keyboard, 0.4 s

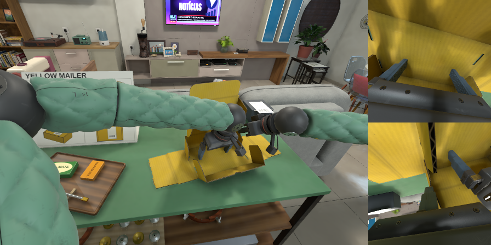R 248 417 558, -39 67 64, -89 -10 -44, 0. L 131 481 491, -10 96 25, -94 0 -35, 108. Camera 498, 2 57 82, 100 -3 0

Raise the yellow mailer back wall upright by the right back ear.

R> f2 w2 L> d10 r35 s13 e12 l2 x13
